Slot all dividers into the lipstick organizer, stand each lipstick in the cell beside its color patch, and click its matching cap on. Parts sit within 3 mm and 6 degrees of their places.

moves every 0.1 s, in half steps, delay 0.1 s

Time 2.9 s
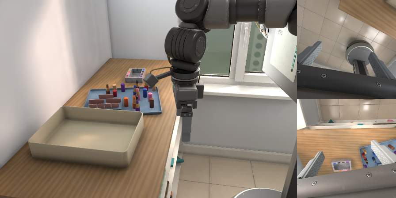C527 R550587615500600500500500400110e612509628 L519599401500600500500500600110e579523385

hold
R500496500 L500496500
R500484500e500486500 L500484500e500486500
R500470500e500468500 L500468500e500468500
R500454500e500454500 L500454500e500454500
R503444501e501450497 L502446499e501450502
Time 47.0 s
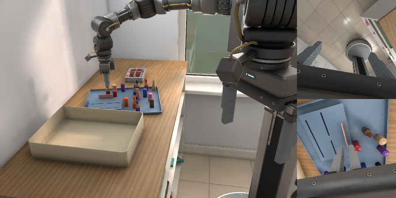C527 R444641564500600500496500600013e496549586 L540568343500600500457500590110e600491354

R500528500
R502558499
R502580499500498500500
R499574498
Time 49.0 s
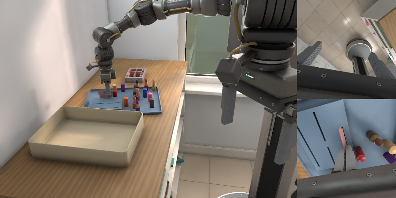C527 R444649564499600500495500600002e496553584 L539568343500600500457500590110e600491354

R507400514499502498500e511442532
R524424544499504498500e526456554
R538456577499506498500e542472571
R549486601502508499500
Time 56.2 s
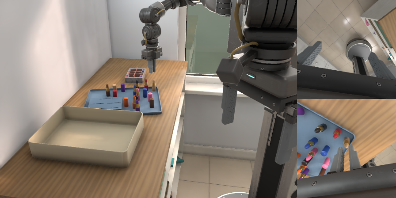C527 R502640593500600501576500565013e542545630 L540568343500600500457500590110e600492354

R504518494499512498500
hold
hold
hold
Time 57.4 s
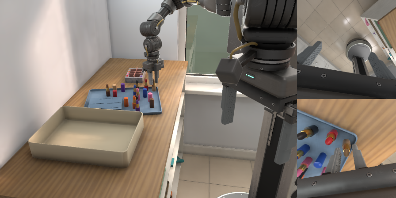C527 R502654592500600500578500562027e535547627 L539568343500600500457500590110e600492354

hold
hold
hold
R500500500500500500483
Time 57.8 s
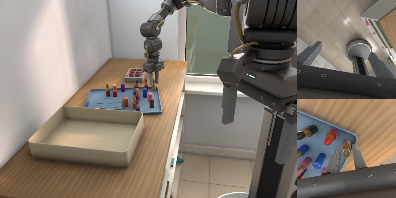C527 R503654592500600500578500562027e535547627 L540568343500600500457500590110e600492354

hold
hold
hold
R500500500
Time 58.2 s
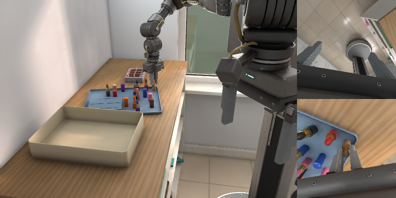C527 R503654592500600500578500562015e535547627 L540568343500600500457500590110e600492354

hold
R500498500500500500494
R500486500500500500504
R500470500
R500444500
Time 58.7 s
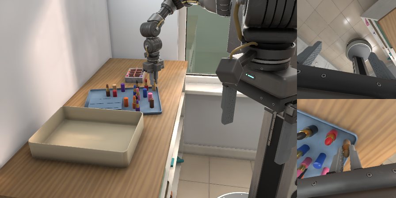C527 R502652592500600500578500562015e537546628 L539568343500600500457500590110e600492354

R501424502
R498406505e540498518 Le502500499
R493404517e536498518
R476428547e531492514
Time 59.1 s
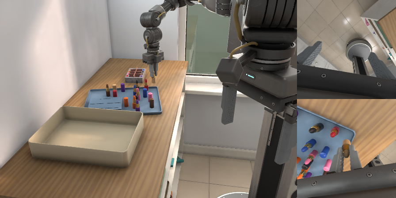C527 R502637593499600500578501562015e544545631 L540568343500600500457500590110e600492354

R463460583e520484510
R452484602e511486504
R449496605
R449498605
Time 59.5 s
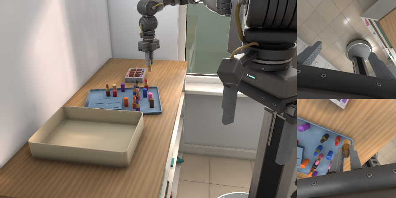C527 R495629608500600500578500562015e547543632 L540568343500600500457500590110e600492354

R449500605
R451500604
R452500606
R449500605
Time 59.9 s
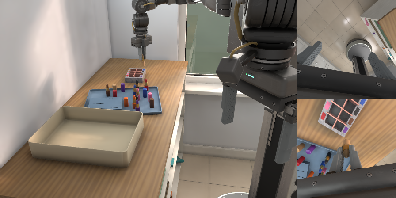C527 R485629629501600499578500562015e541543630 L540568343500600500457500590110e600492354

R450502602
R459510585
R469516564
R475522554e422524445
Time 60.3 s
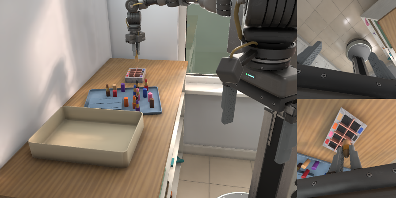C527 R476631649500600499578500562015e527546622 L539568343500600500457500590110e600492354

R478524546e418530433
R483534528e444532449
R490542512
R497538504
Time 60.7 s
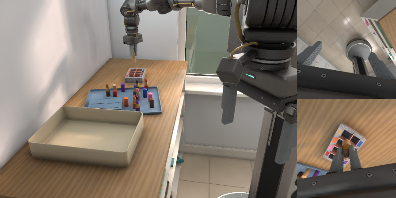C527 R473637655500600500578500562015e516552613 L539568343500600500457500590110e600492354

R502522504
R501508502
hold
hold
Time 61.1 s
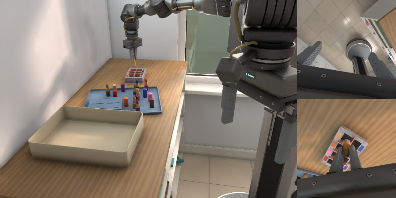C527 R473640655500600500578500562015e516554612 L540568343500600500457500590110e600492354

hold
R500516500
R500532500
R500548500
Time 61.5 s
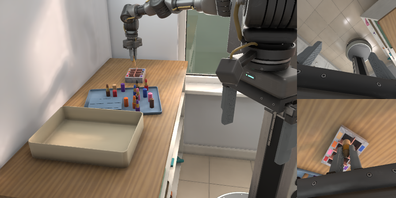C527 R473642655500600500578500562015e515556611 L540568343500600500457500590110e600492354

R500554500
R499546498
R500532500
R500516500
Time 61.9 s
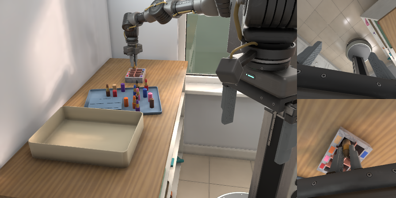C527 R473652655500600500578500562015e514563608 L539568343500600500457500590110e600492354

R500508500
hold
hold
hold
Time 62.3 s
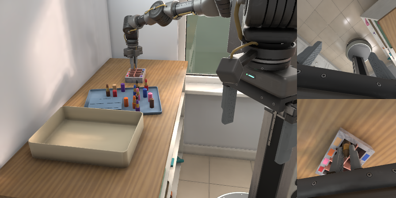C527 R473653655500600500578500562015e514564608 L540568343500600500457500590110e600492354

R500500500500500500512
hold
hold
hold
